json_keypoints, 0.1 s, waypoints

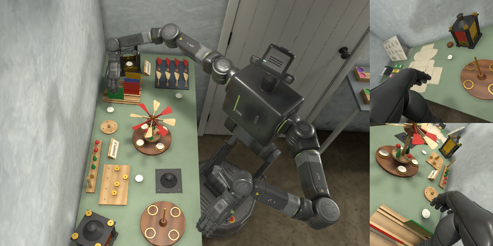R 300 -672 143, -1 -1 -100, 69 72 -2, 83, tips 15 -3 124, 21 96 126, 4 95 125, -13 95 122, -27 91 108. L 484 203 286, 0 0 -100, -100 0 0, 96, tips 15 12 123, 21 -106 124, 4 -106 125, -13 -107 122, -28 -104 102. Base. Camera 939 374 1521, -45 -37 -81, -74 67 10
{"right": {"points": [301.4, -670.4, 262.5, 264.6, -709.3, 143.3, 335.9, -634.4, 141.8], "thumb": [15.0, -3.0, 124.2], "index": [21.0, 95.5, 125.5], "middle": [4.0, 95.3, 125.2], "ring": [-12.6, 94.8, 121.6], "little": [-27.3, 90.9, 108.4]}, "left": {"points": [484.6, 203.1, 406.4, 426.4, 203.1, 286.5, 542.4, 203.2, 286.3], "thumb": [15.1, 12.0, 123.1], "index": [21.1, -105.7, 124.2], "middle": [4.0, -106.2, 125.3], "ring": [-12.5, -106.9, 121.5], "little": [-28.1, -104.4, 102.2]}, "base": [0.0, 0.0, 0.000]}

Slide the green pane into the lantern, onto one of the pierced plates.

{"right": {"points": [298.5, -675.2, 256.3, 267.2, -707.9, 136.6, 329.2, -644.1, 136.1], "thumb": [15.0, 6.2, 124.3], "index": [21.0, 87.1, 125.1], "middle": [4.0, 87.5, 125.2], "ring": [-12.6, 86.5, 121.7], "little": [-27.7, 85.3, 109.2]}, "left": {"points": [485.0, 203.0, 406.2, 426.8, 202.8, 286.3, 542.8, 202.9, 286.2]}, "base": [0.1, 0.1, 0.000]}
